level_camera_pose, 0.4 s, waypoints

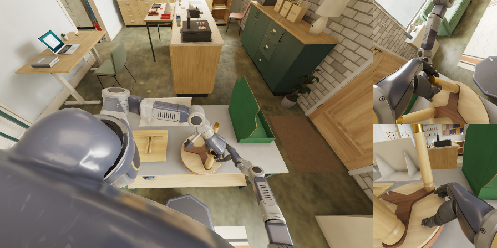R 200 752 304, -68 70 23, 16 -16 97, 83, tips 22 0 125, 21 98 126, 4 98 125, -9 99 121, -28 99 105. L 122 575 228, -1 100 0, -85 -1 52, 19, tips 16 -30 124, 24 -63 125, 6 -65 125, -10 -41 57, -22 -41 52. Base. Head 32 54. Camera 828, -1 82 58, 100 1 0
R550688326432570523516484597083t500500500i500500500m500500500r500500500l500500500 L530644307499600500415499552019t500500500i500500500m500500500r500500500l500500500 B500500500 E500500

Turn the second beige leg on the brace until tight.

R549690325432570522516485598086t493497499i500499500r496499501 L531644307501600500477500597004t499478492i498511497m500512496r500498499l500499499
